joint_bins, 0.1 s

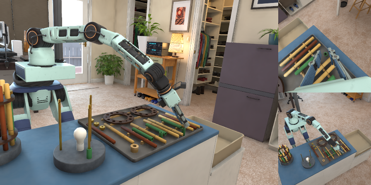R joints -26 78 -11 43 52 40 110, 738 399 776, 28 52 -81, 88 -48 -1, 30. Torso joints 328. Base. Camera 1232 -363 1131, -71 66 -25, 67 74 7

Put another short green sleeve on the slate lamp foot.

128 131 129 126 128 127 127 55 128 128 128 128
